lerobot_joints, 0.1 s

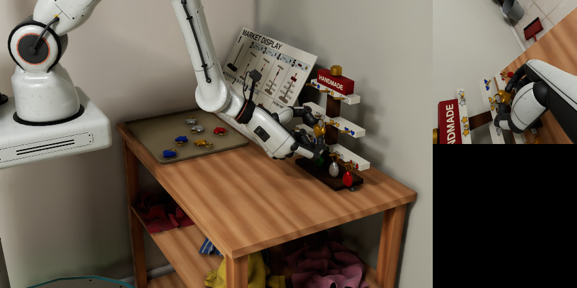R joints 23 42 123 24 -52 133, 689 -272 151, 99 0 -12, -8 -74 -67, 18, tips 24 39 154, 24 94 156, 9 64 92, -14 60 81, -31 58 74. Torso joints 567. Camera -146 -1335 726, 41 81 -42, 89 -45 -1
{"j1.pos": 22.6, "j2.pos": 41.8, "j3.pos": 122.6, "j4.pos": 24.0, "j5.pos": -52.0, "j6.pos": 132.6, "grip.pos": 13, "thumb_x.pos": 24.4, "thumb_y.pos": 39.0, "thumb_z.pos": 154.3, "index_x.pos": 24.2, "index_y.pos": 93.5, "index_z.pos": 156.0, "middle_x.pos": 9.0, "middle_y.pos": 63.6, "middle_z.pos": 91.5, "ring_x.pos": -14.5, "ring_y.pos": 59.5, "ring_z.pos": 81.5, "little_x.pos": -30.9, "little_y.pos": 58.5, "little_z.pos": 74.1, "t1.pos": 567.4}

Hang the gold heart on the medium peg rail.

{"j1.pos": 21.6, "j2.pos": 41.9, "j3.pos": 122.0, "j4.pos": 26.5, "j5.pos": -51.3, "j6.pos": 131.9, "grip.pos": 2, "thumb_x.pos": 24.0, "thumb_y.pos": 41.9, "thumb_z.pos": 153.3, "index_x.pos": 24.1, "index_y.pos": 90.3, "index_z.pos": 154.9, "middle_x.pos": 9.0, "middle_y.pos": 62.8, "middle_z.pos": 92.2, "ring_x.pos": -14.7, "ring_y.pos": 59.9, "ring_z.pos": 81.1, "little_x.pos": -30.4, "little_y.pos": 58.4, "little_z.pos": 74.1, "t1.pos": 567.4}
